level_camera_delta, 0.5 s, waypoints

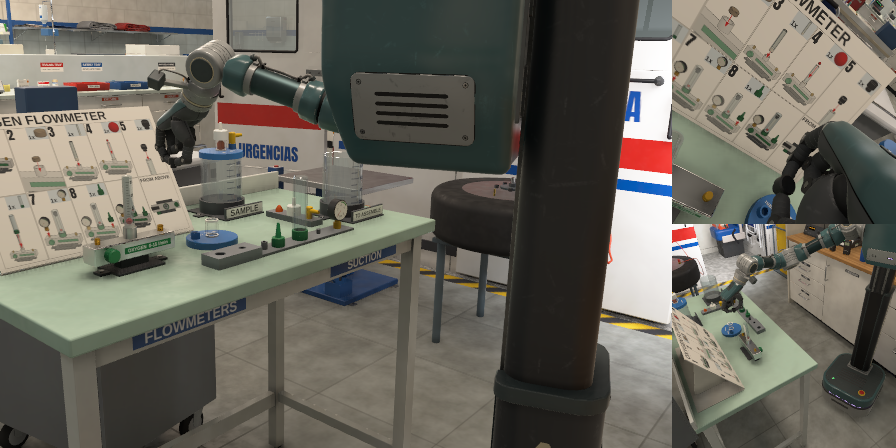R -303 223 1278, 0 100 0, -72 0 69, 5, tips 17 32 106, 18 60 108, 7 45 63, -10 43 55, -22 41 51. Base. Camera 395, 1 25 97, 100 -2 0

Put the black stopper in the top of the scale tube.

R438489420500505500495t500503498i501495498m500500500r500500500l500500500 B500500500
